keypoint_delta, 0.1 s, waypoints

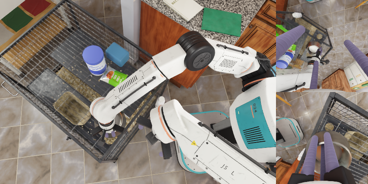R -117 949 120, 0 97 -24, -81 -14 -56, 21. L 85 682 83, 0 100 0, 13 0 -99, 116. Camera 1035, 2 94 33, 100 -2 0

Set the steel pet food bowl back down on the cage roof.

R497540490480499501513505524 L500500500501499500501499500
